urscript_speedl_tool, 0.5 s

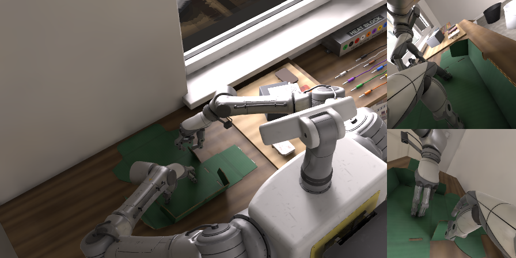R -140 1539 1245, -16 97 -17, -97 -18 -16, 4, tips 18 40 118, 18 74 123, 7 47 80, -11 44 72. L -175 1587 1105, 4 100 2, -69 4 -72, 104, tips 8 13 132, 25 -111 135, 7 -113 135, -11 -44 71. Base. Camera 2383, -6 75 66, 100 8 0

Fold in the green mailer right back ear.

speedl(in_tool([0.029, 0.066, 0.088, 0.00, 0.00, 0.00]), a=5) # right
rq_move(213) # right
set_thumb([-0.004, -0.021, 0.007]) # right
set_index([0.000, 0.000, 0.000]) # right
set_middle([0.000, 0.000, 0.000]) # right
set_ring([0.000, 0.000, 0.000]) # right
speedl(in_tool([0.000, 0.000, 0.000, 0.00, 0.00, 0.00]), a=5) # left
rq_move(24) # left
set_thumb([0.000, 0.000, 0.000]) # left
set_index([0.000, 0.000, 0.000]) # left
set_middle([0.000, 0.000, 0.000]) # left
set_ring([0.000, 0.000, 0.000]) # left
set_base([0.000, 0.000, 0.000])
